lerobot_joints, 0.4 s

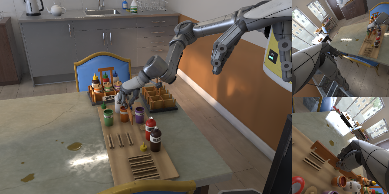R joints 55 51 -80 105 20 -64 72, 685 -198 177, 11 -19 -97, 98 19 8, 0, tips 18 44 134, 26 59 135, 7 59 135, -11 46 60. L joints 21 86 27 130 104 -93 26, 454 400 589, 0 0 -100, -91 42 0, 104, tips 9 10 133, 25 -112 135, 7 -113 135, -11 -113 131. Torso joints 835. Base. Camera 694 829 763, -8 -88 -47, -100 8 1
{"right_j1.pos": 54.9, "right_j2.pos": 50.8, "right_j3.pos": -80.3, "right_j4.pos": 104.9, "right_j5.pos": 19.5, "right_j6.pos": -64.0, "right_j7.pos": 72.3, "right_grip.pos": 0, "right_thumb_x.pos": 17.5, "right_thumb_y.pos": 44.2, "right_thumb_z.pos": 133.7, "right_index_x.pos": 25.8, "right_index_y.pos": 59.3, "right_index_z.pos": 135.3, "right_middle_x.pos": 7.0, "right_middle_y.pos": 59.4, "right_middle_z.pos": 134.9, "right_ring_x.pos": -10.8, "right_ring_y.pos": 46.4, "right_ring_z.pos": 60.0, "left_j1.pos": 21.0, "left_j2.pos": 86.2, "left_j3.pos": 26.6, "left_j4.pos": 129.8, "left_j5.pos": 103.6, "left_j6.pos": -92.9, "left_j7.pos": 25.5, "left_grip.pos": 100, "left_thumb_x.pos": 8.8, "left_thumb_y.pos": 10.0, "left_thumb_z.pos": 133.1, "left_index_x.pos": 24.9, "left_index_y.pos": -112.4, "left_index_z.pos": 134.9, "left_middle_x.pos": 6.5, "left_middle_y.pos": -112.6, "left_middle_z.pos": 135.3, "left_ring_x.pos": -11.3, "left_ring_y.pos": -113.2, "left_ring_z.pos": 131.3, "t1.pos": 834.8, "forward.pos": 0.0, "left.pos": 0.0, "turn_left.pos": 0.0}

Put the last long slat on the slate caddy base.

{"right_j1.pos": 50.8, "right_j2.pos": 66.2, "right_j3.pos": -78.8, "right_j4.pos": 118.8, "right_j5.pos": 18.7, "right_j6.pos": -61.7, "right_j7.pos": 72.3, "right_grip.pos": 0, "right_thumb_x.pos": 23.5, "right_thumb_y.pos": 92.2, "right_thumb_z.pos": 100.7, "right_index_x.pos": 19.3, "right_index_y.pos": 32.5, "right_index_z.pos": 120.3, "right_middle_x.pos": 4.4, "right_middle_y.pos": 34.6, "right_middle_z.pos": 119.1, "right_ring_x.pos": -10.8, "right_ring_y.pos": 45.6, "right_ring_z.pos": 60.6, "left_j1.pos": 20.9, "left_j2.pos": 86.1, "left_j3.pos": 26.6, "left_j4.pos": 129.8, "left_j5.pos": 103.4, "left_j6.pos": -92.9, "left_j7.pos": 25.4, "left_grip.pos": 100, "left_thumb_x.pos": 8.8, "left_thumb_y.pos": 9.9, "left_thumb_z.pos": 133.1, "left_index_x.pos": 24.9, "left_index_y.pos": -112.5, "left_index_z.pos": 134.8, "left_middle_x.pos": 6.5, "left_middle_y.pos": -112.6, "left_middle_z.pos": 135.3, "left_ring_x.pos": -11.3, "left_ring_y.pos": -113.2, "left_ring_z.pos": 131.3, "t1.pos": 835.9, "forward.pos": 0.0, "left.pos": -0.1, "turn_left.pos": 0.0}
